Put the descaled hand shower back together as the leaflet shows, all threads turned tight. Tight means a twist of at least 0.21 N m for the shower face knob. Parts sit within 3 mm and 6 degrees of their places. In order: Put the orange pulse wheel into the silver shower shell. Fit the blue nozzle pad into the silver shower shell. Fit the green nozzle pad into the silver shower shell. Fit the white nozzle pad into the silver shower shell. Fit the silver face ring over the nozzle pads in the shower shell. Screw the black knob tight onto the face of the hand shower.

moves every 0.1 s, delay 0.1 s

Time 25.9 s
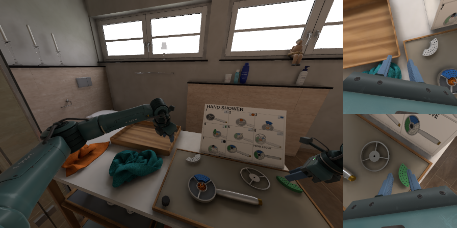C523 R622606334477589538585500552037e629567239 L497586376515590540574516435043e422550322

hold
hold
R499500500
hold
hold
hold
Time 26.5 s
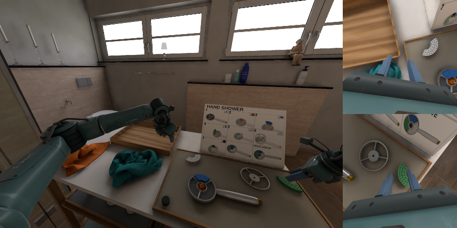C523 R623606335477590538585500552037e629567239 L497586376515590540574516435043e422550322

R500506501
R501512501500499500500
R501517501500498500500
R500518501
R499514501
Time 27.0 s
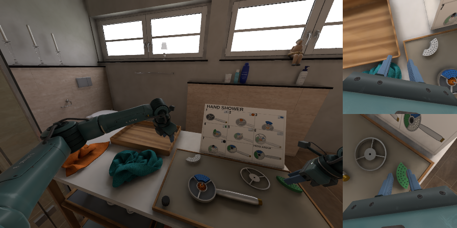C523 R623611335476590538585500553037e628568240 L497586376515590540574516435043e422550322

R500509500
R500505500
hold
R500500500
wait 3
R500499500500500500488
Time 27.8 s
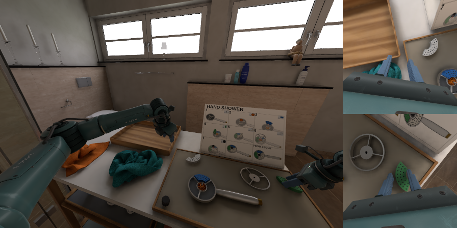C523 R623615335476590538585500553037e628570240 L497586376515590540574516435043e422550322

hold
R500500500
hold
hold
R500500500500500500497
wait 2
R500493500
R497485500
